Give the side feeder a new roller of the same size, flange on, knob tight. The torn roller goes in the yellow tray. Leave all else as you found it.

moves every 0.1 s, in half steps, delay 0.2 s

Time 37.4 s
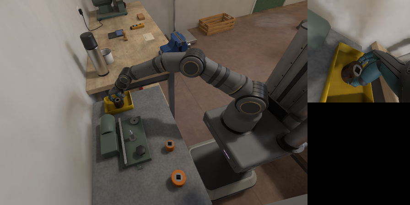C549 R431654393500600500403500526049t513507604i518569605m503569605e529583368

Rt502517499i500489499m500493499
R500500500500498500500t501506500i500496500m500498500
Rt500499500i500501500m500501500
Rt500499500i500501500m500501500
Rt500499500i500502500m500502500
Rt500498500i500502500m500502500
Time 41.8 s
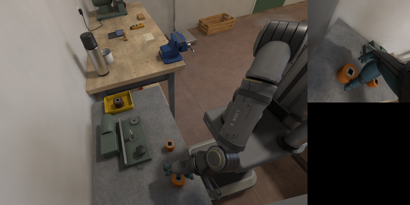C549 R508646288500600500402500521078t513494604i518585605m503585605e570549334

R496518502500490500500t500505500i500495500m500495500
R494534500499484502500e477506496
R494546500499480502500t500504500i500496500m500495500
R494544500500480500500t500504500i500496500m500495500
R497532500500486500500t500504500i500496500m500495500
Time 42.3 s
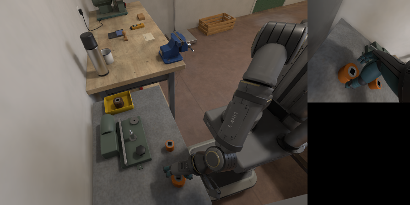C549 R508651288499600500401499514068t513499605i518580605m503579605e567550333

R499516502500492500500t500504500i500496500m500495500
Rt500504500i500496500m500495500
Rt500504500i500496500m500495500
R499498502t500504500i500496500m500495500
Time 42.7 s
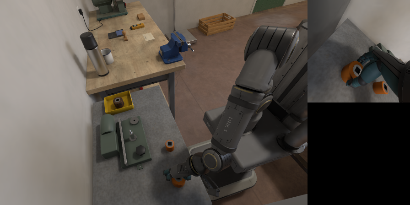C549 R508655287499600500400499507058t513504605i518574605m503573605e565551332

Rt500499500i500496500m500495500
Ri500496500m501500500
Ri500495500
Ri500495500m500501500
Rt500505500i500498500m500498500
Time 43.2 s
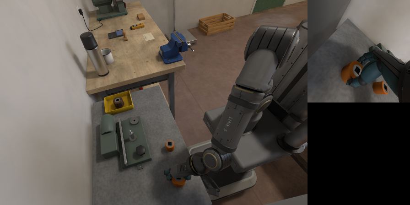C549 R508655288499600500400499507054t513503605i518570606m504570605e565551332

Rt500514500i500494499m500495499
R499494502t501522498i499490498m500493498
R499470502t501522498i499488498m500493498
R499440502t501522497i499486498m500492498
R499404502m500491499
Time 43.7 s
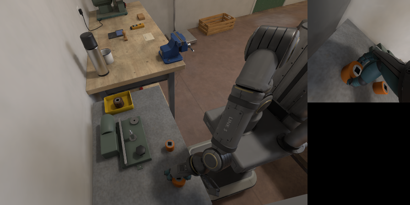C549 R508655288499600500400499507050t513506605i518568605m504569605e566550333

R497382503
R488374514500498500500
R473382527500494500500
R447410552500490500500
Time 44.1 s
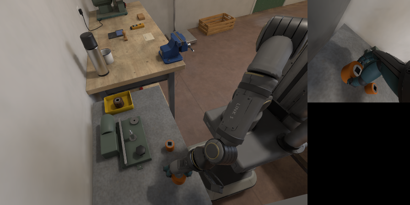C549 R507635288499600500400499507049t513506604i517568605m503568605e578547339

R424442572501484498500
R408474584501482498500
R404490589500480500500
R403500590500480500500
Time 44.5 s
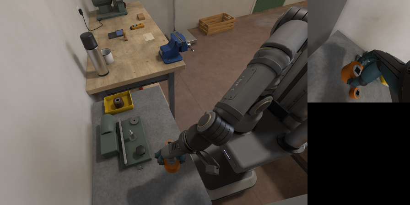C549 R498623297500600500400500500049t513506604i517568605m503568605e582547343

R403502593502480501500
R403502593502480501500
R403502593502480501500
R404502591502480501500
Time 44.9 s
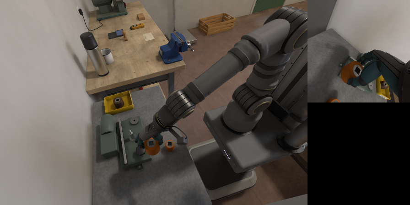C549 R481623313500600500401500488049t513506604i517568605m503568605e574547343

R405504587502480501500
R425514570499484502500
R448522550499490502500
R475520526
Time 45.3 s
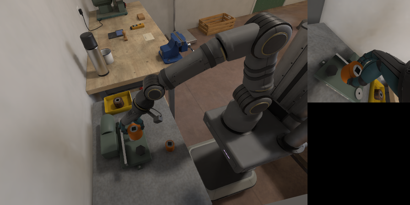C549 R462624330500600500403500476049t513506604i517568605m503568605e560551344

R489510509502498501500
hold
R500498500
hold
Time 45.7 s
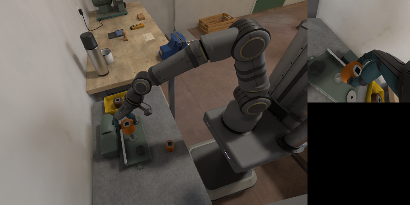C549 R459627333500600500404500474049t513506604i517568605m503568605e557552346

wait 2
R499518502
R499536502
R499548502
R499544502
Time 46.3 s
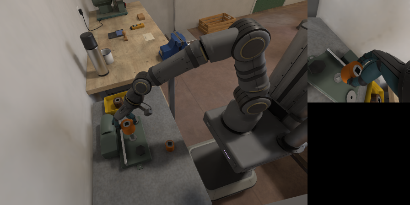C549 R459628333499600500404499473049t513506604i517568605m503568605e556553346

R500534500
R500524500
R500512500
hold
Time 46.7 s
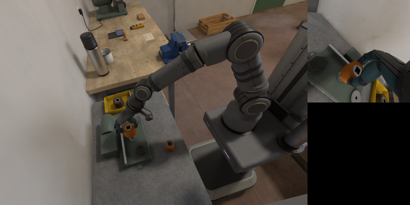C549 R459636333500600500404500473049t513506604i517568605m503568605e553554346

hold
hold
R500520500
R500542500
R500554500
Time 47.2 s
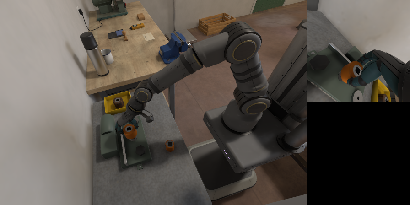C549 R459637333499600500404499473049t513506604i517568605m503568605e552554347

R499548502t500521497i500486498
R499530502
hold
hold
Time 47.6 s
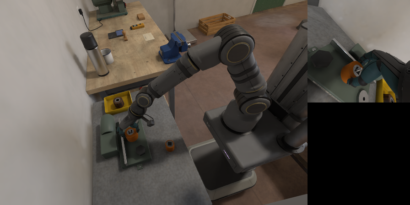C549 R459646333500600500404500473049t513506604i518568605m503568605e548557348

hold
R499502502t500511499i500493499m500496499
Rt500501500i499500500m500500501
R499502502498502499500t500499500i500501500m500501500
Rt500499500i500502500m500502500
Rt500499500i500502500m500502499
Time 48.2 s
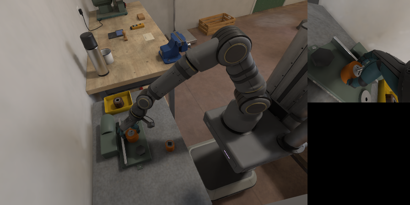C549 R458647333499600500404499474053t513504604i518569605m503569606e548557348

R500500500t500498500i500503500m500503500
Rt500493500i500510500m500510500
R500494500
R500474500t500498500
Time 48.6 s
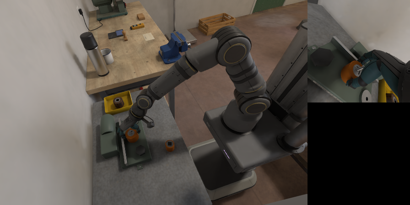C549 R459647333500600499403500474064t513499604i518576605m503576606e548557348

R500448503
R501422514
R499412534500504500500
R500436569500512500500
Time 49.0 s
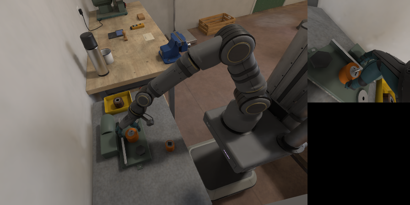C549 R459640334500600499403500474069t513498604i518579605m503580605e552555347

R500474601500520500500
R502526608501522498500
R502558592501520498500
R501576557
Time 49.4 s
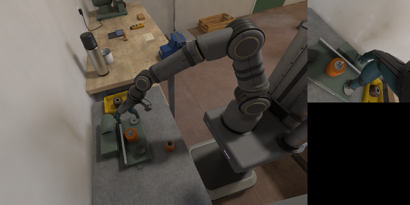C549 R459633349500600500401500484069t513498604i518580605m503580605e555553349

R500572527500506500500
R500550506
hold
R498504499
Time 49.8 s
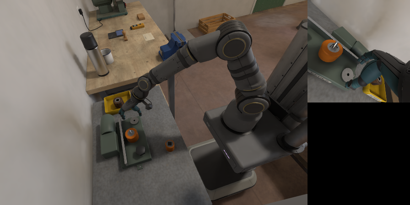C549 R459645356500600500401500489069t513498604i518580605m503580605e550556353

hold
hold
R499516502t499505500i500496500m500497500
R499532502t499507500i500494500m500495500
R500544503t500507500i500494500m500495500
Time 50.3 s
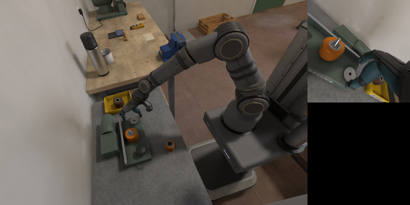C549 R459646356500600500401500489067t513499604i518579605m503579605e549557354

R500540503t500507500i500494500m500495500
R500528503t500506500i500494500m500495500
Rt500506500i500494500m500495500
Rt500505500i500495500m500495500
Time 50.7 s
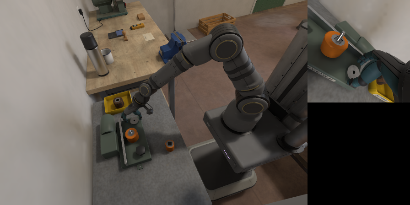C549 R459653356500600500401500489051t513508604i518571605m503573605e546559356

Rt500505500i500495500m500495500
Ri500495500m500495500
Rt500498500i500495500m500495500
Ri499500500m500495500
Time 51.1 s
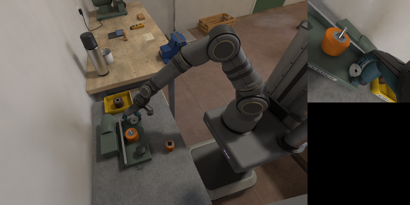C549 R459654356500600500401500489041t513512604i518565605m503567605e546559356

Ri500501500m500495500
Rm500495500
Rm500495500
Rt500506500i500497500m500499499
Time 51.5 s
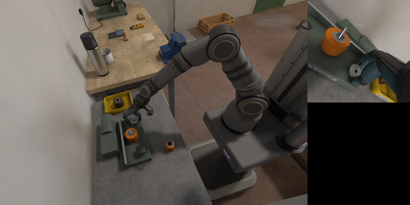C549 R459654356500600500401500489040t513510604i518564605m503562605e546559356

R500496500t501514499i500492499m500498499
R500474500t501522497i499488498m500495498
R500444500t501520496i499489497m500492497
R500410500502500501500t500514498i500491498m500491498
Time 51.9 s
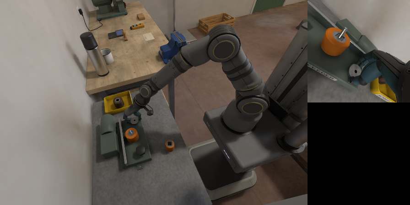C549 R459653356500600500401500489035t513514604i518561605m503561605e547559356

R500390494
R499396467t501514497i500491499
R499420438t501512497i500492499m500495499
R500456409t499494502i500504502m500501502
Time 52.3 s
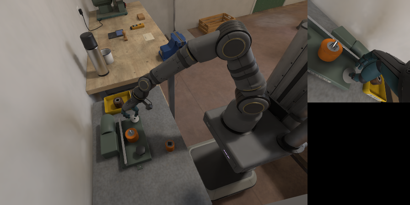C549 R459638356499600500401499489015t513526603i518553603m503553604e554554351

R499482428t499495503i500501502m500499502
R500498460t499496503i500501502m500498502
Rt500502501i500497500m500496500
Rt500505500i500495500m500495500
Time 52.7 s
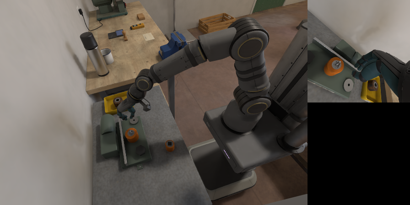C549 R459630343500600500401500489014t513526604i518552605m503552605e557552346

Rt500505500i500495500m500494500
Rt500505500i500495500m500495500
Rt500504500i500495500m500495500
Rt500498500i500499500m500504500
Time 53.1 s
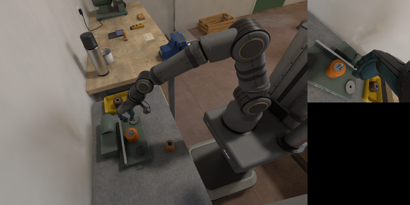C549 R459630342500600500401500489003t513531604i518547605m503546606e557552346

R499506510t500491500i500509500m500511500
R499512523t500486500i500517500m500513499
R499518531t500483500i500520500m500515500
R498520533t500482500i500519500m500517500
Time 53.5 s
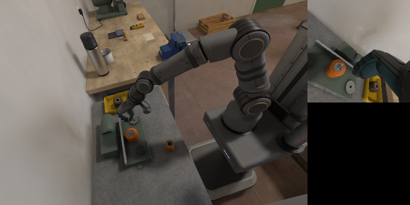C549 R459631343499600500401500489009t513528605i518549605m503551605e556552346

R499522531t500482500i500517500m500519501
R498522533m500514500
R498522533
R499522531
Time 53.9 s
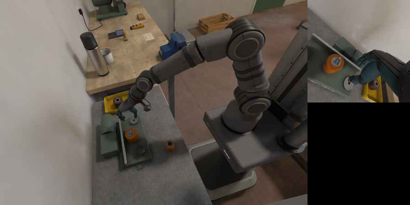C549 R459634349500600500401500489053t513507605i518573606m503571606e554553349

R499526528
R500528524
R500532518
R500534516
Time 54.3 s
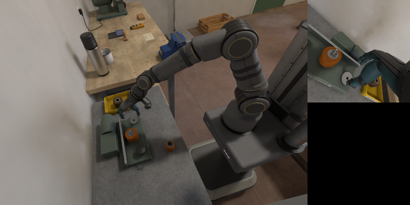C549 R458639355499600500401500489061t513502605i518576606m503576605e552555351

R499534510
R499534507
R500524503
R499512502
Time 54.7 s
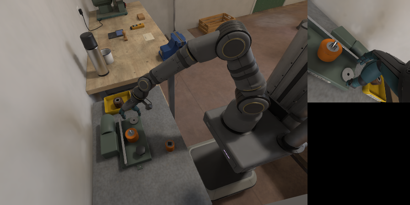C549 R459645357500600500401500489061t513502605i518576606m503576605e550556354

hold
hold
hold
R500514500498500499500t500502500m500498500
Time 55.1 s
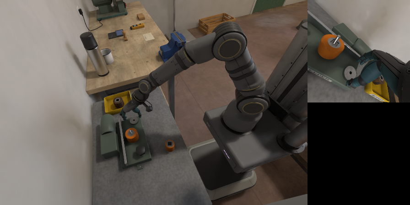C549 R458647357500600500401500489061t513502605i518576606m503576605e549557354

R500528500t500504500i500497500m500495500
R500538500t500504500
R498534499t500504500i500497500m500495500
R498522499t500504500i500496500m500495500
Rt500504500m500495500
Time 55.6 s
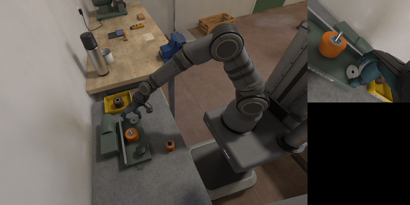C549 R458652357500600500401500489054t513506605i518573606m503572605e547559356

Rt499504500i500497500m500495500
Rt499504500i500496500m500495500
Rt500504500i500496500m500495500
Rt500504500i500496500m500495500
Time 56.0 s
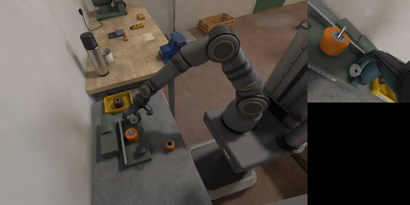C549 R458654357500600500401500489045t513510605i518570606m503566605e546559357

Rt500500499i500495500m500495500
Rt500499500i500495500m500499500
Ri500494500
Ri500494499
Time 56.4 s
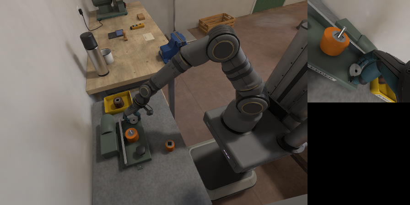C549 R458654357500600500401500489039t513511604i518564606m503562606e546559357

Rt500501500i500498500m500499500
Rt501508499i500496499m500497499
Rt501512499i500494499m500496499
hold
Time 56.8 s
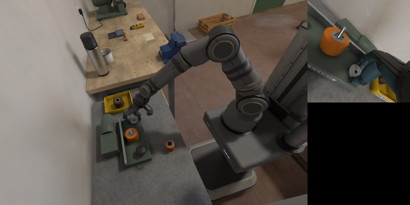C549 R458654357500600500401500489038t513510605i518561606m503561606e546559357

Rt500512499i500493499m501496499
R500496500t501515498i499491498m501494498
R500482500
R500460500t501517497i499489497m500492498
